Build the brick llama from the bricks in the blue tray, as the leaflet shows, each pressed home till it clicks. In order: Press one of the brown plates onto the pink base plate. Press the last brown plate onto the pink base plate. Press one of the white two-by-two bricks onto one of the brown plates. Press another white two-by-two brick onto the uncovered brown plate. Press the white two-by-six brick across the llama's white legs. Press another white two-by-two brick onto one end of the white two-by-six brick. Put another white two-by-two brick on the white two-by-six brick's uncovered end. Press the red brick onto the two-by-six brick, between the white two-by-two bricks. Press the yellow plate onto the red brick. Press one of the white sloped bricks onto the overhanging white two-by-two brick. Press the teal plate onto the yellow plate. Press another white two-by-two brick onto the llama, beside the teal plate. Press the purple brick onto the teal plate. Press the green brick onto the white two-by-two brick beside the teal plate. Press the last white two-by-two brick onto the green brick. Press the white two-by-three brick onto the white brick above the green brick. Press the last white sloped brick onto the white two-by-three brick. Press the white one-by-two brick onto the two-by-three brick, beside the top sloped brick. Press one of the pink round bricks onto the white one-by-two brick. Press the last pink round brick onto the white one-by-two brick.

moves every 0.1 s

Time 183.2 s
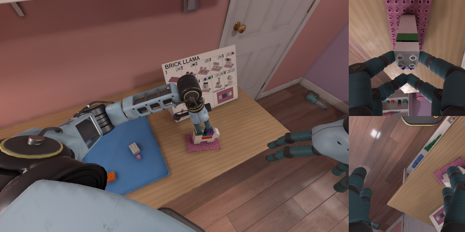C552 R571580279500600500412500548112t519434631i519566631m481566631r481434631e619541221 L528627336534594503487502599024t519520630i519479630m481495626r481505626e437592316

L500500499
L500500500
L500501499
L501501498
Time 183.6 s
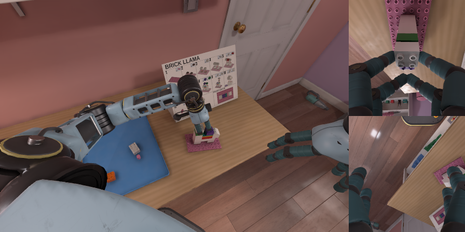C552 R571580279500600500412500548112t519434631i519566631m481566631r481434631e619541221 L529627336534594503487502599024t519520630i519480630m481495626r481505626e438592316

L500504498
L500506499
L500509500
L501511500
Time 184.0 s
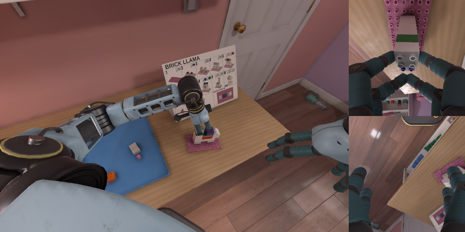C552 R571580279500600500412500548112t519434631i519566631m481566631r481434631e619541222 L529628336534594503487502599024t518520630i519479630m481495626r481505626e438592316

hold
L501509499
hold
hold
L500504499t500480492i500531485m500517489r500482489
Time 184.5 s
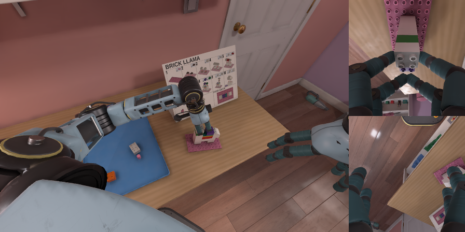C552 R571581279500600500412500548112t519434631i519566631m481566631r481434631e619541222 L529628336534594503487502599024t518520629i519480630m481495626r481505626e439592317

L500500499t500493498i500511497m500506497r500494497
L500500499t500501500i500499500m500499500r500501500
L499498499t500503500i500497500m500497500r500503500
L496488498500501500500t500505500i500495500m500495500r500505500
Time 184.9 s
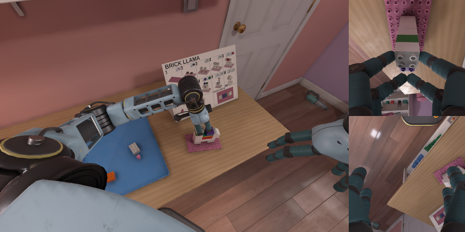C552 R571580279500600500412500548112t519434631i519566631m481566631r481434631e619541221 L529627335534594502487502599030t518523630i519477630m481493626r481508626e438592316

L489479497500504499500t500509501i500491500m500483503r500516503
L466482493498514499500t500509501i500493500m500482504r500518504
L442494489496523498500t500503501i500496501m500483504r500516504
L423506486495530496500r500510502
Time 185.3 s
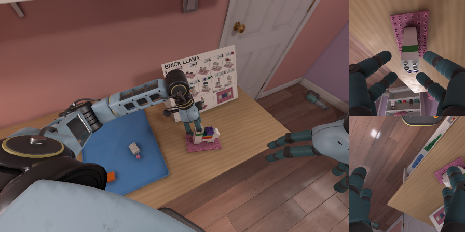C552 R571580279500600500412500548112t519434631i519566631m481566631r481434631e618541221 L516623333535594495504504600044t518531631i519470631m481475630r481525630e428589315

L416513484495533495500m500494501r500506501
L413516483495534493500
L413517483495534492500
L413517483495534490500
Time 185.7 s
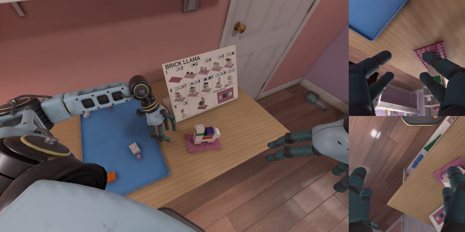C552 R571580279500600500412500548112t519434631i519566631m481566631r481434631e619541221 L488628327537590476543507590043t518529631i519470631m481472631r481529631e403576306

L413517484495533489500m500499500
L417520486496532487500
L424524489496529487500
L445527492498521490500
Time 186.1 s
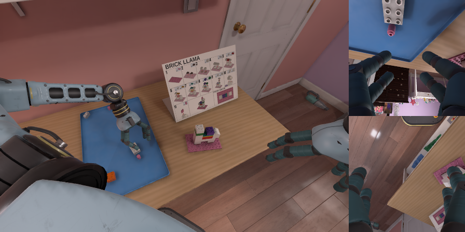C552 R571580279500600500412500548112t519434631i519566631m481566631r481434631e619541222 L461636322538582458573502569043t518529631i519470631m481471631r481529631e392553300

L467528495499512495500
L485520496
L495510497500502500500
L498503498
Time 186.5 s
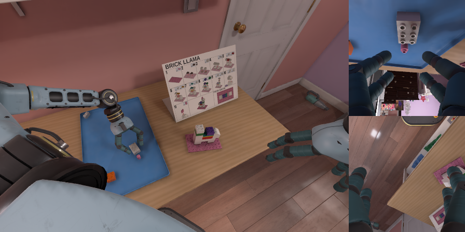C552 R571580279500600500412500548112t519434631i519566631m481566631r481434631e619541221 L455642321537581455577500563043t518529631i519470631m481471631r481529631e392554300

hold
hold
hold
L501509500500501500500
L501517500500502500500
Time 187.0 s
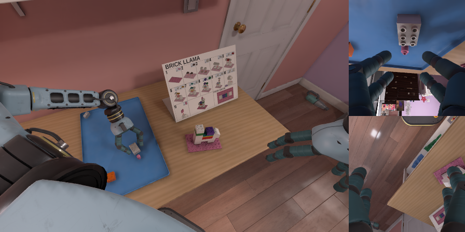C552 R571580279500600500412500548112t519434631i519566631m481566631r481434631e619541222 L455644321537581454578500563043t518529631i519470631m481471631r481529631e392555300

L501522500500502500500
L501522499
L501517499
L500511499t500495500i500506499m500505500r500495500
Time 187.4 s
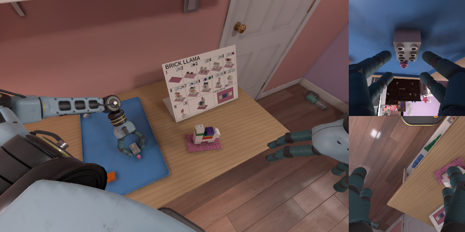C552 R571580279500600500412500548112t519434631i519566631m481566631r481434631e619541221 L455651321536581453579500562043t518529631i519470631m481471631r481529631e393563299

Lt500498500i500504499m500503500r500497500
Lt500489497i500518495m500517496r500483496
Lt500496500i500505500m500504500r500496500
Lt500497501i500503501m500503501r500497501
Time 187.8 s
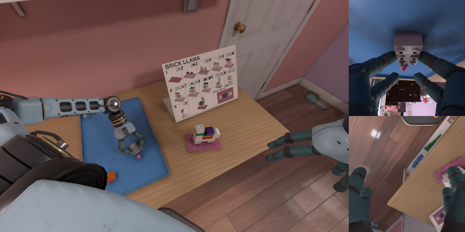C552 R571580279500600500412500548112t519434631i519566631m481566631r481434631e619541221 L455651322536581454579500562029t518523630i519478630m481481629r481519629e393564299

Lt500501501i500500501m500499501r500501501
Lt500490497i500518494m500516495r500484495
Lt500480491i500532484m500531485r500470485
L500497499t500474488i500537478m500535479r500465479
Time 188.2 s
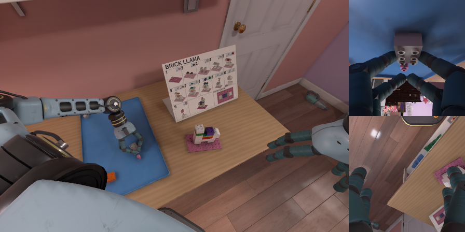C552 R571580279500600500412500548112t519434631i519566631m481566631r481434631e619541221 L455651322536581454579500562025t518522630i519480630m481494625r481505625e393564299

L500485499t500476489i500536479m500523485r500477485
L505470499500498500500t500474489i500539478m500522486r500478486
L525458502501490502500
L549454506503480504500
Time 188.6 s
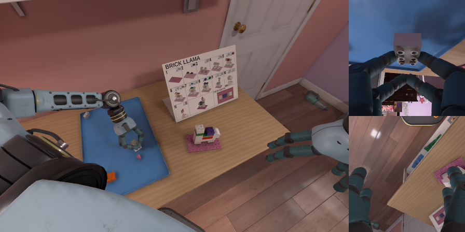C552 R571580279500600500412500548112t519434631i519566631m481566631r481434631e619541221 L460642322538582457575501567025t518521629i519480630m481495625r481505625e393558300

L569456510503472505500
L579459511503468504500
L583462513503465502500
L584462514503464500500
